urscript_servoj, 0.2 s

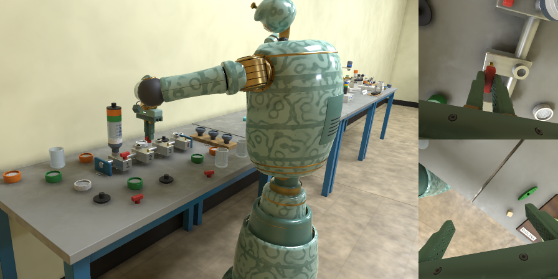R joints 121 93 -91 130 -128 136 115, 320 -405 321, 0 0 -100, 79 -61 0, 110. L joints 81 46 -82 94 -136 105 102, 517 258 129, -1 1 -100, 100 -3 -1, 13. Torso joints 295. Base. Camera -446 1167 542, 56 -77 -30, -80 -60 5
servoj([2.1179, 1.6190, -1.5860, 2.2674, -2.2340, 2.3799, 2.0112]) # right
rq_move(0) # right
servoj([1.4117, 0.8109, -1.4271, 1.6403, -2.3668, 1.8265, 1.7879]) # left
rq_move(225) # left
set_torso([0.295])
set_base([0.000, 0.000, 0.0000])

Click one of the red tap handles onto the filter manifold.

servoj([2.1180, 1.6202, -1.5861, 2.2673, -2.2328, 2.3792, 2.0108]) # right
servoj([1.3963, 0.7822, -1.4247, 1.6114, -2.3749, 1.8096, 1.8064]) # left
rq_move(236) # left
set_base([0.000, 0.000, -0.0001])
